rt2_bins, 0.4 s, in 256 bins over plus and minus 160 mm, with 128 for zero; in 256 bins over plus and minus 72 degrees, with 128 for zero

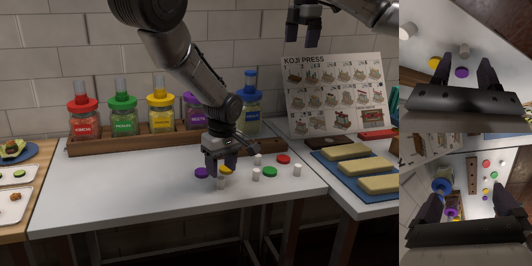R 160 -60 349, -1 1 -100, -98 17 1, 94. L 40 288 68, 0 0 -100, -9 100 0, 50. Base. Camera -560 677 515, 79 -43 -44, -47 -88 0

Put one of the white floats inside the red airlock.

0 128 128 128 128 128 128 0 128 127 109 128 128 128 169 128 128 128
